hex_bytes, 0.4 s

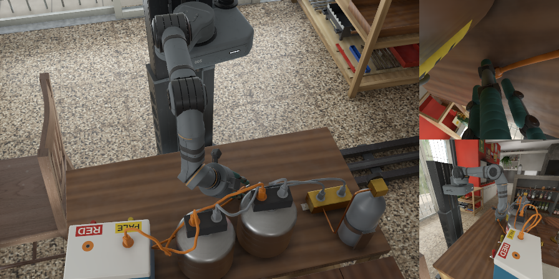R 120 1236 802, 51 79 35, -59 61 -52, 38. Base. Camera 1265, 1 77 63, 100 -1 0

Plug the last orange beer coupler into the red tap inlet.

8008008007FF811815C81800800800
